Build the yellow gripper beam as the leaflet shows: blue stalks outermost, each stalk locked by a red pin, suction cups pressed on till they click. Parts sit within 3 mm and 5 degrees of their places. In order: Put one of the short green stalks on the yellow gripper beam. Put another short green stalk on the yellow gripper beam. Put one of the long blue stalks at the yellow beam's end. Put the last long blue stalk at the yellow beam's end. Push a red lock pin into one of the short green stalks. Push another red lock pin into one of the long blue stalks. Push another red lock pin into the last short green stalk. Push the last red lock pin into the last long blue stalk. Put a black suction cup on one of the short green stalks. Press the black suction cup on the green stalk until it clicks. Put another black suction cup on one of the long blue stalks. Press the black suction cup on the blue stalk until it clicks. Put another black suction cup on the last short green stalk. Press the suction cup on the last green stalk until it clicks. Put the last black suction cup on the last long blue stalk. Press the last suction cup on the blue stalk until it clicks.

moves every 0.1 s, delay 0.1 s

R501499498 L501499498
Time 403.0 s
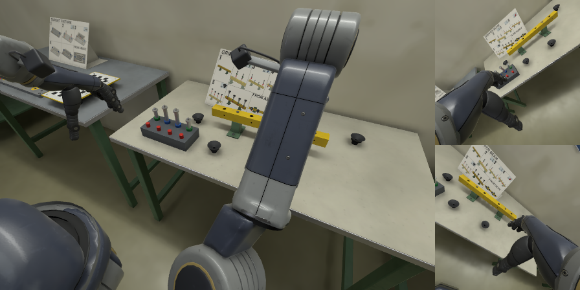C542 R536570343500600500545500590096t515488623i521606624m504606625r487607622l472604602e500572271 L432568348500600500455500411096t515512623i521394624m504394625r487393622l472396602e387574285 E527542

hold
R503499500501500499500
R505498501502499499500
R508496502502498498500e508504507 L500499499
R512495504503498496500e513509510
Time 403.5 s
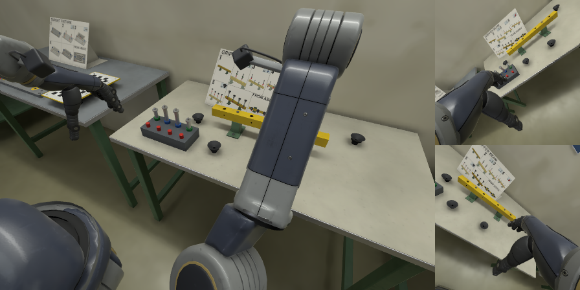C542 R538569344502600502543497590096t515488623i521606624m504606625r487607622l472604602e501573272 L432567348500600500455500410096t515512623i521394624m504394625r487393622l472396602e387573285 E527542

R515494506503497495500e515509511
R517493507504496494500e518511512
R519493507504495492500e520513512
R520493507504494491500e524514513
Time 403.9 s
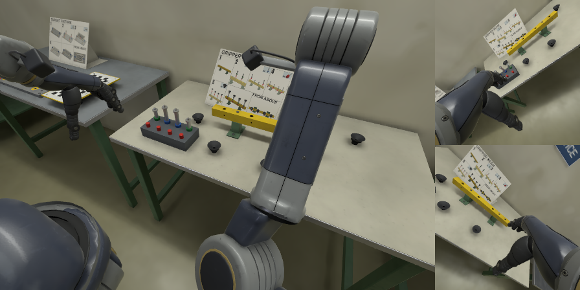C542 R546566348512599508537489592096t515488623i521606624m504606625r487607622l472604602e509578278 L431568348500600500455500411096t515512623i521394624m504394625r487393622l472396602e387574285 E527542

R522493508504493489500e528517513
R523495509504491488500e531516513
R523497508502490487500e535517512
R524500508501489485500e539520510
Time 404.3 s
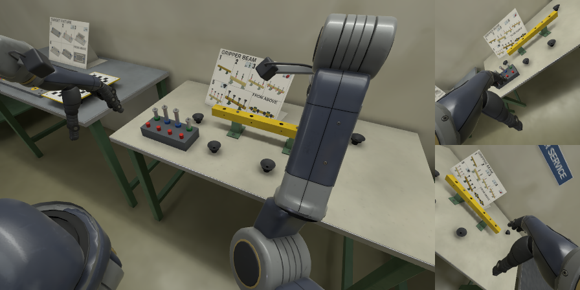C542 R556564352528595515522479595096t515488623i521606624m504606625r487607622l472604602e523585283 L431568348500600500455500411096t515512623i521394624m504394625r487393622l472396602e387574285 E527542

R523505507499488484500e542521507
R522510506497487483500e544522503
R521516505495485482500e546522499
R521523504493484482500e548522495
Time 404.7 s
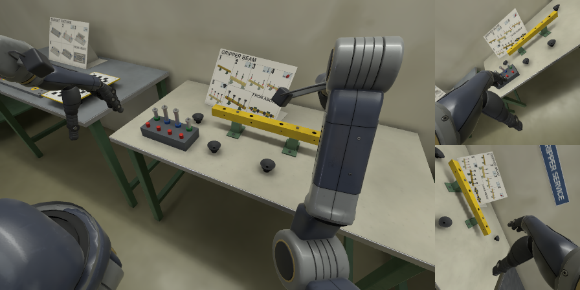C542 R566568356549585519496481598096t515488623i521606624m504606625r487607622l472604602e542595285 L431568348500600500455500411096t515512623i521394624m504394625r487393622l472396602e387574285 E527542

R520530502490483484500e548522491
R520535499489483486500e548520487
R521537495489483488500e547518483
R523535491490484491500e546515481
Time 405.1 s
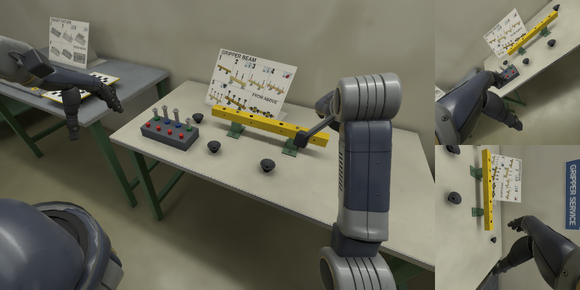C542 R575583357563575521468500595096t515488623i521606624m504606625r487607622l472604602e563604279 L431568348500600500455500411096t515512623i521394624m504394625r487393622l472396602e387574285 E527542

R525530488492486495500e544511479
R527520485495489499500e543507478
R529510482498492502500e542502477
R530501479501494504500e540500476
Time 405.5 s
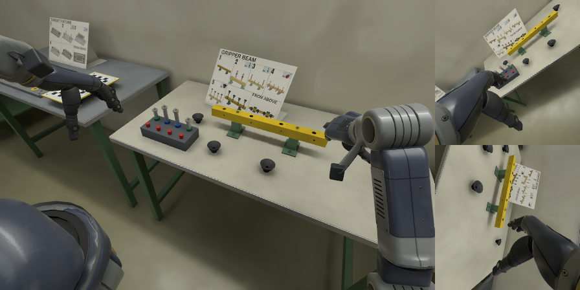C542 R587592351562574525453510588096t515488623i521606624m504606625r487607622l472604602e582608270 L431567348500600500455500411096t515512623i521394624m504394625r487393622l472396602e387574285 E527542

R530495476503495505500e539497474
R530492474503497506500e537496471
R529493471503499506500e534495468
R528497468502501507500e531496465
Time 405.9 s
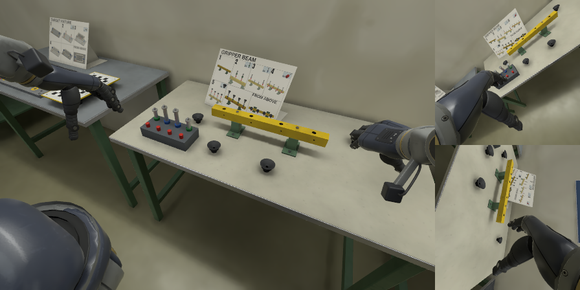C542 R599590341555577532448502585096t515488623i521606624m504606625r487607622l472604602e599607257 L431568348500600500455500411096t515512623i521394624m504394625r487393622l472396602e387574285 E527542

R528501466500503508500e528497463
R528505464499505508500e523497462
R528509462497507510500e519498460
R527512461496510511500e516498460
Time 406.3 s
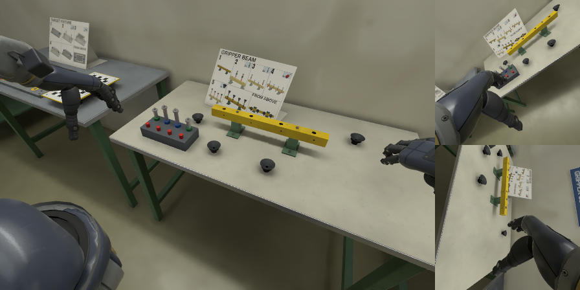C542 R611593325547584527454497589096t515488623i521606624m504606625r487607622l472604602e609606240 L431568348500600500455500411096t515512623i521394624m504394625r487393622l472396602e387574285 E527542

R526514460496512512500e512499460
R523514460496512513500e508499461
R520514461496513513500e504500463
R518513462496513512500e502499464
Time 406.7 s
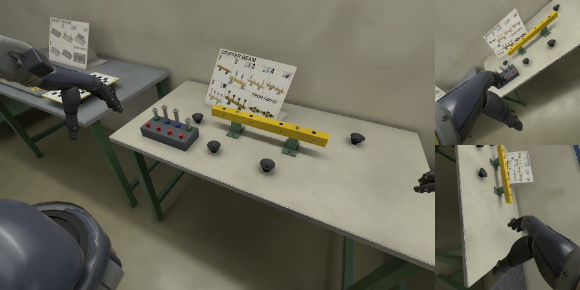C542 R620598310536592516469495595096t515488623i521606624m504606625r487607622l472604602e613606226 L431567348500600500455500411096t515512623i521394624m504394625r487393622l472396602e387574285 E527542

R515512463497512511500e500499465
R512511465497512511500e498499468
R509510467497511511500e497499471
R506509470498510510500e495499474
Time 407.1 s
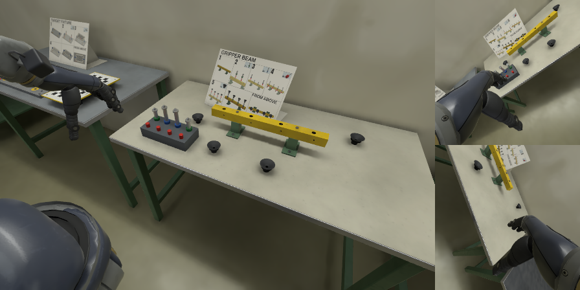C542 R626605292519598505491497600096t515488623i521606624m504606625r487607622l472604602e612606208 L431567348500600500455500411096t515512623i521394624m504394625r487393622l472396602e387574286 E527542

R505507473498509509500e494501476
R503506476498508508500e495499479
R502505479499507507500e495499481
R502504482499506506500e495500484
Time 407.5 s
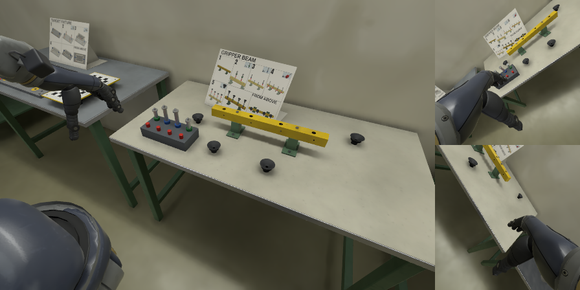C542 R628608282507600501504499600096t515488623i521606624m504606625r487607622l472604602e610606198 L431567348500600500455500411096t515512623i521394624m504394625r487393622l472396602e387574286 E527542

R501504485499506505500e495500488
R500503488499505504500e496500490
R500502491500503503500e497500493
R500500494500501502500e498500496
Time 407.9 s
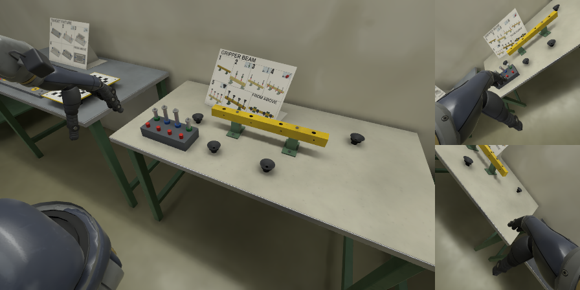C542 R628609277501600500511500599096t515488623i521606624m504606625r487607622l472604602e608606194 L431567348500600500455500411096t515512623i521394624m504394625r487393622l472396602e387574286 E527542

R500500497e499499498
hold
R500500499
hold
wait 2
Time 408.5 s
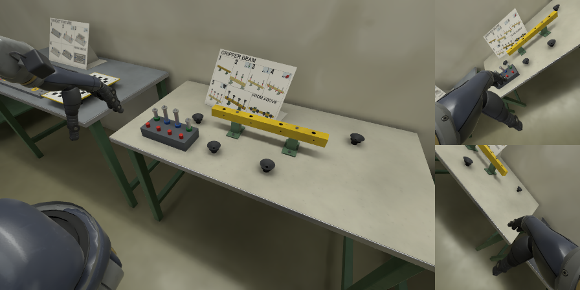C542 R628610276500600500511500599096t515488623i521606624m504606625r487607622l472604602e607606193 L431568348500600500455500411096t515512623i521394624m504394625r487393622l472396602e387574286 E527542

hold
R499499498
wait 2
R500499499
B501503502
B505510507
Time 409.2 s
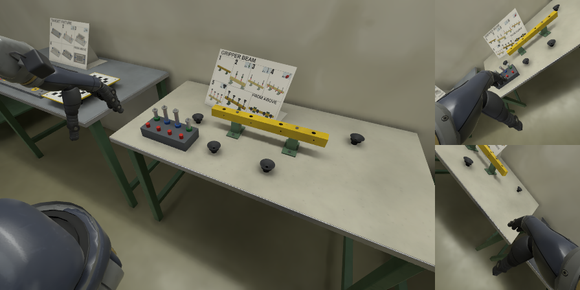C542 R628610276500600500511500599096t515488623i521606624m504606625r487607622l472604602e607606193 L431568348500600500455500411096t515512623i521394624m504394625r487393622l472396602e386574286 E527542

B511520515
B516530522
B520539528
B523546533
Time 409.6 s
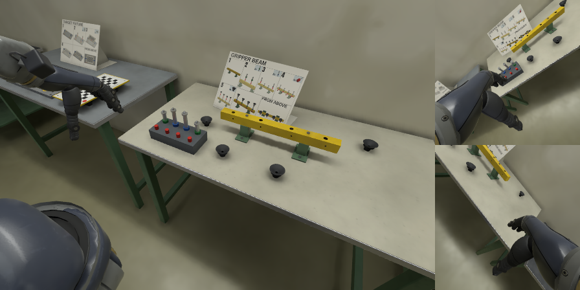C541 R627610276500600500511500599096t515488623i521606624m504606625r487607622l472604602e605606198 L431567349500600500455500411096t515512623i521394624m504394625r487393622l472396602e383574288 E527542

B526552538
B527555541
B528557542
B528558542
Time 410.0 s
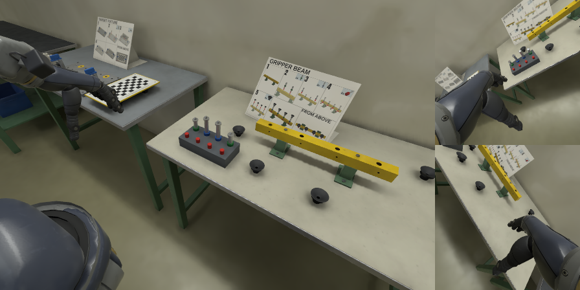C542 R628610276500600500511500599096t515488623i521606624m504606625r487607622l472604602e606606198 L431568348500600500455500410096t515512623i521394624m504394625r487393622l472396602e383574287 E527542

B528557541
B526553539
B524548535
B521541530
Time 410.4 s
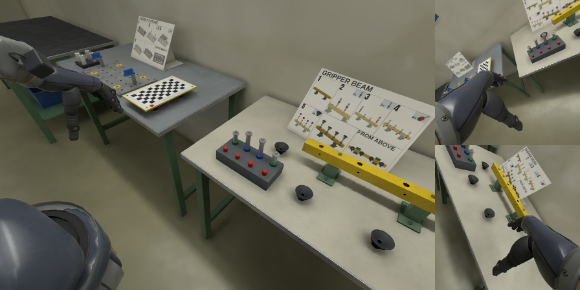C542 R628609275500600500511500599096t515488623i521606624m504606625r487607622l472604602e607606196 L431568348500600499455500411096t515512623i521394624m504394625r487393622l472396602e385574285 E527542

L502498496 B517533525
B512524518
B508514510
hold
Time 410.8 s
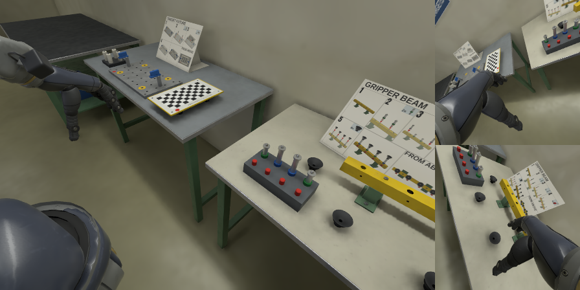C542 R628609275500600499511501599096t515488623i521606624m504606625r487607622l472604602e608606192 L431568347500600499455500411096t515512623i521394624m504394625r487393622l472396602e387574284 E527542

hold
hold
hold
hold
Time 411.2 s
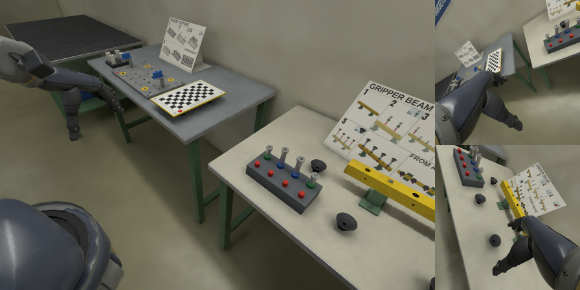C541 R628610276500600500511500599096t515488623i521606624m504606625r487607622l472604602e607606193 L431567348500600500455500411096t515512623i521394624m504394625r487393622l472396602e386574286 E527542

hold
hold
hold
hold
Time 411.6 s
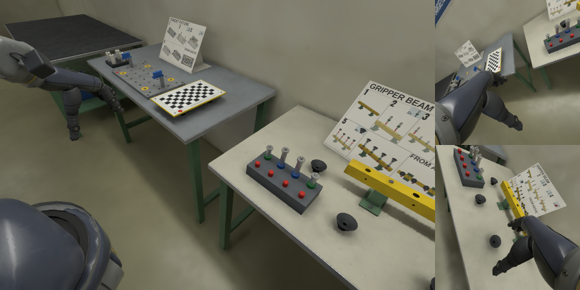C542 R628610276500600500511500599096t515488623i521606624m504606625r487607622l472604602e608606193 L431568348500600500455500411096t515512623i521394624m504394625r487393622l472396602e387574285 E527542

E488499
E462498
E428495
E398494
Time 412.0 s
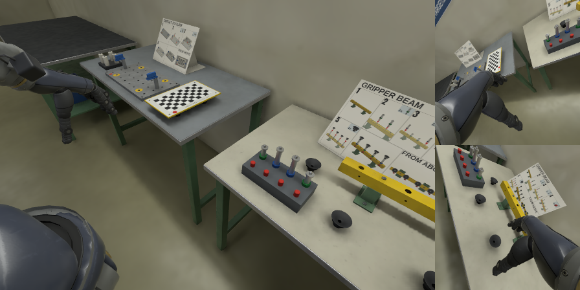C541 R623610287500600500502500600096t515488623i521606624m504606625r487607622l472604602e610606203 L421568342500600500463500407096t515512623i521394624m504394625r487393622l472396602e382574275 E522542

E381492
E381492
E398493
E430496
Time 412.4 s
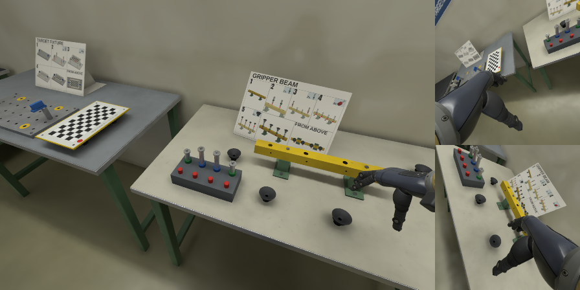C539 R582610339500600500454500589096t515488623i521606624m504606625r487607622l472604602e611606258 L378568291500600500512500401096t515512623i521394624m504394625r487393622l472396602e376575214 E494540

hold
hold
hold
hold
